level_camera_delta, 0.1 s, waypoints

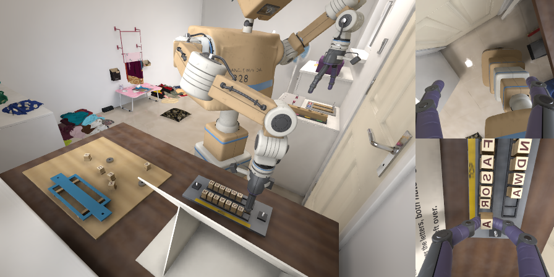R 179 485 390, 0 100 0, 46 0 89, 11, tips 0 -11 145, 0 16 146. L 491 203 776, 0 100 0, -84 0 -54, 126, tips 0 75 146, 0 -74 147. Base. Camera 1292, 5 54 84, 100 -10 0

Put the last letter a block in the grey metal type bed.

R499503498505501499489t500527484i500457472 L500500500500500500500 B500500500
